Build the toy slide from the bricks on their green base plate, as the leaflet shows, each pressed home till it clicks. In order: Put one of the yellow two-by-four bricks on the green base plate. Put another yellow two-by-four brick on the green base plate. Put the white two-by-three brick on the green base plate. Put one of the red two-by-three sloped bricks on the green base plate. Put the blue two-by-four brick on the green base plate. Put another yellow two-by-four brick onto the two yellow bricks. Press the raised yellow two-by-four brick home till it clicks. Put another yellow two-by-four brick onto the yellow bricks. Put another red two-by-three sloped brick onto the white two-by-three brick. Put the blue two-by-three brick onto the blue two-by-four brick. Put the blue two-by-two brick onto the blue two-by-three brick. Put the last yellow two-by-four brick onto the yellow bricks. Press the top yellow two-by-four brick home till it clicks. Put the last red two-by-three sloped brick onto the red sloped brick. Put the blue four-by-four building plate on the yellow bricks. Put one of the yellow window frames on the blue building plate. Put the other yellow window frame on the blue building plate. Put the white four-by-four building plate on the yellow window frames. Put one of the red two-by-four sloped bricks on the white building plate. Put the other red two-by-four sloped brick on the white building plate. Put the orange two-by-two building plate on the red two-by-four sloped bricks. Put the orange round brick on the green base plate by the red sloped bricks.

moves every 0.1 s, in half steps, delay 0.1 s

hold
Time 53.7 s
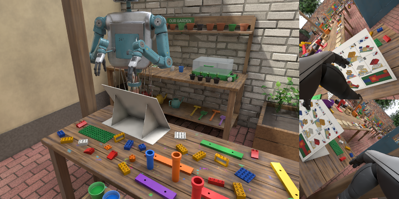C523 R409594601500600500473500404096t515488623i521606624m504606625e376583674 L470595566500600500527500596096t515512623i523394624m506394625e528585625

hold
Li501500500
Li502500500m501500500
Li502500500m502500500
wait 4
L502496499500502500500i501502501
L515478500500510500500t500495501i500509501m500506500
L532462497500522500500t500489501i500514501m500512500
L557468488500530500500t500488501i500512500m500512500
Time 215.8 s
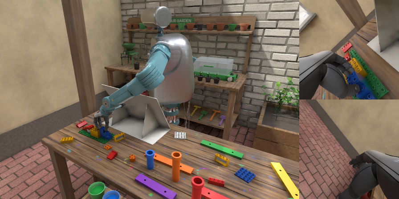C523 R523610723501600500406501533096t515488623i521606624m504606625e583588664 L429647490499600501584501446030t515477624i525432625m507432625e499558444

Lt500505500i500495500m500495500
Li499494500m500494500
Lt500503500i499496500m500496500
hold
L500496500
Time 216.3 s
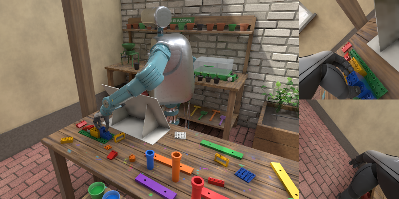C523 R523610723501600500406501533096t515488623i521606624m504606625e583588664 L429647490499600501584501446040t515481624i524426625m507426625e499558444

L500476500500498500500t500499500
L494452499500494500500
L472444497500484500500
L445450493500474500500t500503500i499497500m500497500
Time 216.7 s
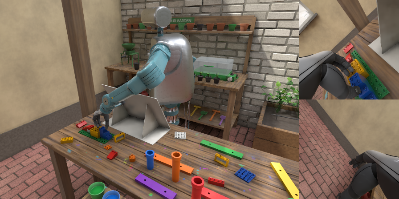C523 R523610723501600500406501533096t515488623i521606624m504606625e583588664 L428643490499600501586501448040t515480624i524426625m507426625e500556444

L423472488498468499500t500509500i499491500m500492500
L409490485498466499500t500514500i500486500m500487500
L404498485500464500500t500515500i500485500m500485500
L404500485500464500500t500511500
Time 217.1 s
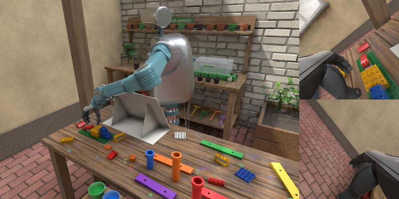C523 R523610723501600500406501533096t515488623i521606624m504606625e583588664 L414636488500600501595500467055t515488624i524418626m507418625e494560445

L405500483497466501500
L406502486497466501500
L406506486497466501500
L412514487499466502500
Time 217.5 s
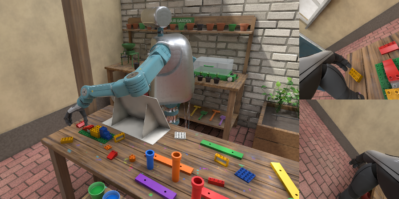C523 R523610723501600500406501533096t515488623i521606624m504606625e583588664 L394636485500600500600500492076t515499624i524408626m507408625e482569451

L429530489499468502500
L448544492498474499500
L471544494497484501500
L490538497497490501500
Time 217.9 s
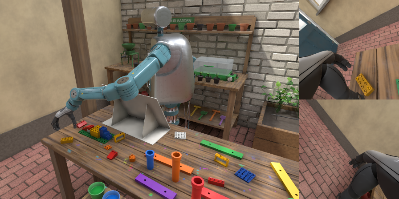C523 R523610723501600500406501533096t515488623i521606624m504606625e583588664 L379641482501600501599499515076t515499624i524408626m507408625e470577461

L500526500
L500514500e497500501
R500500500
hold
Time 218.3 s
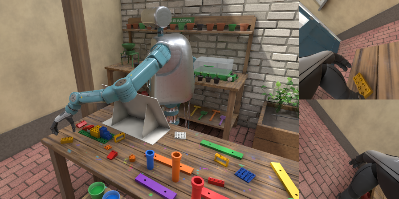C523 R523610723501600500406501533096t515488623i521606624m504606625e583589664 L378647482500600500598500519076t515499624i524408626m507408625e469580464

hold
hold
L500518500502500501500
L500536500502498501500
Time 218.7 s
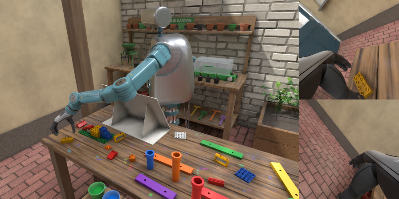C523 R523610723501600500406501533096t515488623i521606624m504606625e583589664 L378647482500600500598500519076t515499624i524408626m507408625e468579463

L500546500
L500544500
L500536500
L500526500
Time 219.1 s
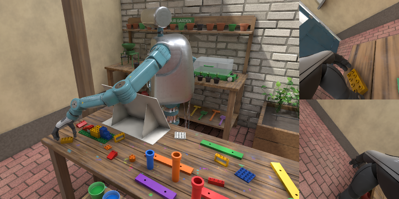C523 R523610723501600500406501533096t515488623i521606624m504606625e583589664 L378656482500600500598500520076t515499624i524408626m507408625e468583466

L500514500
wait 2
Lt500496500i500502500m500503500
L500500500t500494500i500504500m500505500
Lt500494500i500504500
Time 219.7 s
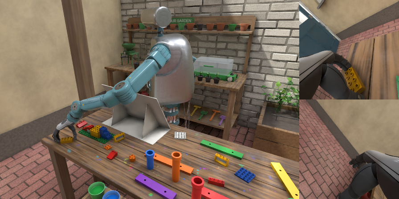C523 R523610723501600500406501533096t515488623i521606624m504606625e583589664 L378658482500600500598500520073t515497624i524409626m507409625e467585467

Lt500494500i500504500m500505500
Lt500495500i500504500m500505500
Lt500495500i500504500m500505500
Lt500500501i500504500m499500500
Li500505500m500499500
Lt501485499i500506500m500507499
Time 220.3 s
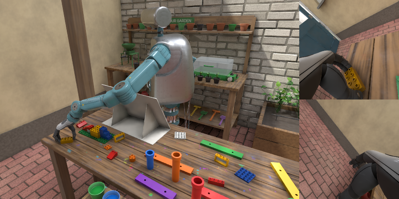C523 R523610723501600500406501533096t515488623i521606624m504606625e583589664 L378659482500600500598500520062t515492624i524415626m507415626e467585467

Lt502468494i499512499m500515497
L500496500500502500500t503457488i498519497m499520495
L500480500500508500500t503459489m499520495
L500464500500516500500t503459489i499522497m499522495
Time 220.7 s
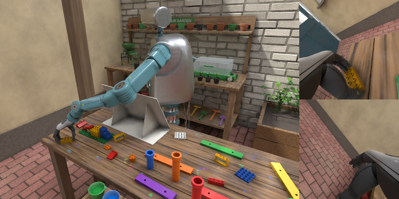C523 R523610723501600500406501533096t515488623i521606624m504606625e583589664 L378658482500600500598500520058t516488624i524416625m506416625e468584467

L502458501500526500500
L504462502500534500500
L506464501500538500500
L508466502500538500500
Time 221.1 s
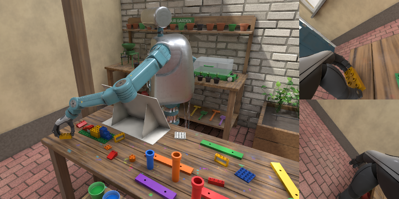C523 R523610723501600500406501533096t515488623i521606624m504606625e583589664 L378651482500600500600500502057t516488625i524416625m506416625e469580463

L512466504500538500500
L515468505500538500500
L518470505500538500500
L520472505501538498500
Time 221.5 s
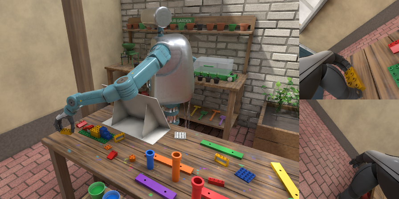C523 R523610723501600500406501533096t515488623i521606624m504606625e583589664 L381644483500600500597500475057t516488625i524416625m506416625e471576460

L522474505501538498500
L523476507500540500500
L528478507500540500500e507486490
L529480508500538500500
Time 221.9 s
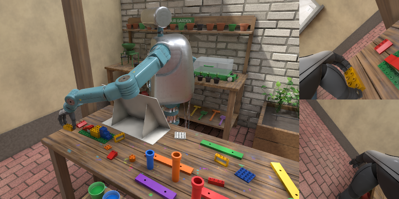C523 R523610723501600500406501533096t515488623i521606624m504606625e583589664 L385638484500600500586500449057t516488625i524416625m506416625e473574458

L529482508500538500500
L531488509500538500500
L531488509501538498500
L533490510501538498500
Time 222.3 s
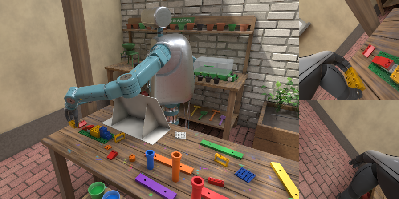C523 R523610723501600500406501533096t515488623i521606624m504606625e583589664 L391634486499600500569500427057t516488625i524416625m506416625e475572456

L531490509500538500500
L533492510500538500500
L533494510501538498500
L534494508501538498500
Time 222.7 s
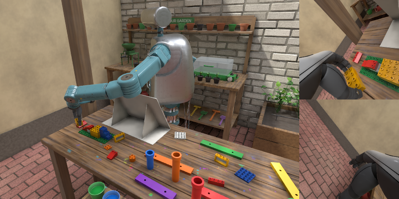C523 R523610723501600500406501533096t515488623i521606624m504606625e583589664 L398632488500600500546500411057t516488625i524416625m506416625e476571455

L533496510500538500500
L533496510498538499500t502459488i498522497
L533498510498538499500
L533498510500538500500
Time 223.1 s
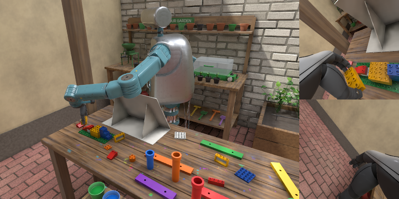C523 R523610723501600500406501533096t515488623i521606624m504606625e583589664 L405631490500600500520500402057t516488625i524416625m506416625e476572455

L536498509501538498500
L536500509501536498500
L533502510500536500500e496494500
L533504510500538500500
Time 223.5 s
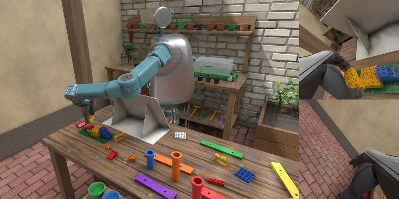C523 R523610723501600500406501533096t515488623i521606624m504606625e583589664 L413631492500600500493500400057t515488624i523416625m506416625e475572456

L533506510500538500500
L531512509500538500500
L525520508499538497500
L520528505499536497500
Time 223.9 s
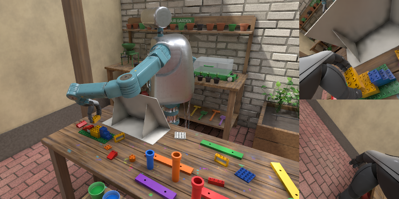C523 R523610723501600500406501533096t515488623i521606624m504606625e583589664 L419632494499600500466500406057t515488624i523416625m506416625e474572456

L510532503500526500500
L504532500500516500500
L500522500
L500512500500504500500
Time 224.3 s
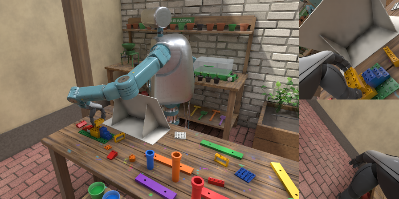C523 R523610723501600500406501533096t515488623i521606624m504606625e583589664 L422638495500600500448500415057t515488624i523416625m506416625e472575459

L500504500
hold
hold
L502502501
L502504501
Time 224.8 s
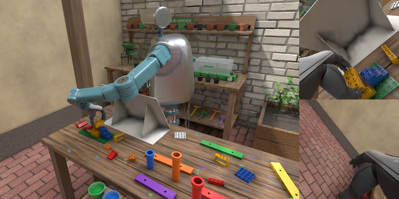C523 R523610723501600500406501533096t515488623i521606624m504606625e583589664 L422640495500600500446500416057t515488624i523416625m506416625e471576460

L500512500
L500518500
L500520500
L500518500
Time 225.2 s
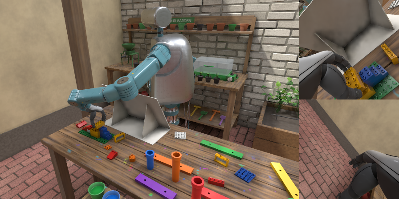C523 R523610723501600500406501533096t515488623i521606624m504606625e583589664 L422642495500600500446500416057t515488624i523416625m506416625e471577460

L501514498
L503510499
L503510499
L500508500
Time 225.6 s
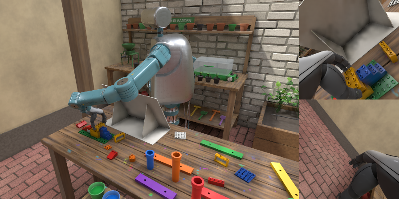C523 R523610723501600500406501533096t515488623i521606624m504606625e583589664 L422645495500600500446500416057t515488624i523416625m506416625e471578461

L500506500
L499502502
L500502500
L503502499
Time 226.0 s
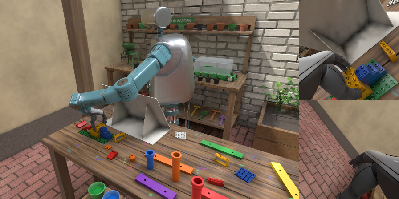C523 R523610723501600500406501533096t515488623i521606624m504606625e583589664 L422646495500600500446500416057t515488624i523416625m506416625e471578461

L501504498
L499504497
L498504499
L498506499
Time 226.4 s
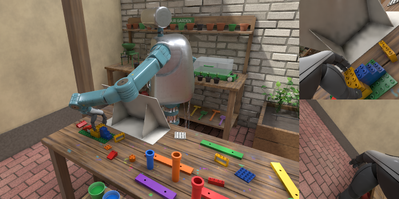C523 R523610723501600500406501533096t515488623i521606624m504606625e583589664 L423647495500600500446500416057t515488624i523416625m506416625e471578461

hold
L500506500
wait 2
L500502500
L500500500t502468493i499517498m500517497
Lt500489499i500506500m500506499
Lt500501500i500499500m500499500
Lt500501500m500499500
Lt500501500i500498500m500498500
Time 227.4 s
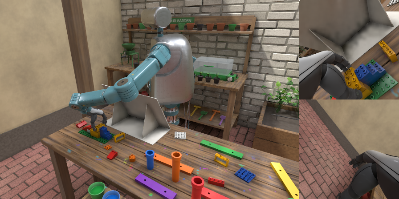C523 R523610723501600500406501533096t515488623i521606624m504606625e583589664 L423647495500600500446500416060t515490624i524415626m506415625e471578461

Lt500501500i500498500m500498500
Lt500505500i500494500m500495500
Lt500507500i500493500m500494500
Lt500504500i500496500m500496500
Li500501500m500501500
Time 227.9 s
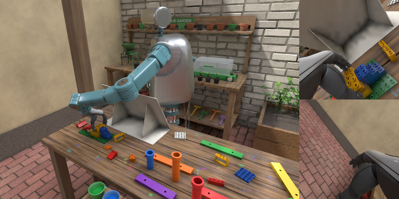C523 R523610723501600500406501533096t515488623i521606624m504606625e583589664 L423647495500600500446500416071t515495624i524409626m506410625e471579461

Lt500499500i500504500m500503500
hold
L500498500
L500488500
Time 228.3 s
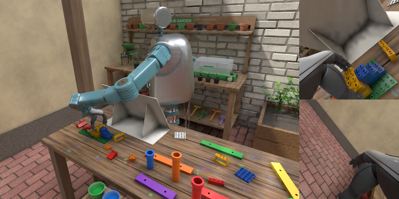C523 R523610723501600500406501533096t515488623i521606624m504606625e583589664 L423647495500600500446500416070t515496624i524411626m506411625e471579461

L498478499
L500476500
L503480504
L512488517
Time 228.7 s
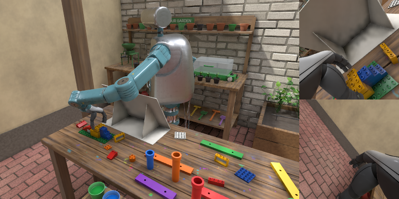C523 R523610723501600500406501533096t515488623i521606624m504606625e583589664 L423643495500600500446500416070t515496624i524411626m506411625e471577460

L521496533
L526500542
L524502541e507494495
L516506526
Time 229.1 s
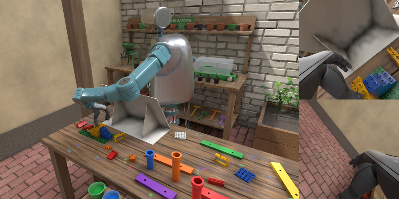C523 R523610723501600500406501533096t515488623i521606624m504606625e583589664 L427642502500600500446500416070t515496624i524411626m506411625e473577459

L506512510500500500500
L502516501
L500516500t501499500
L501522498
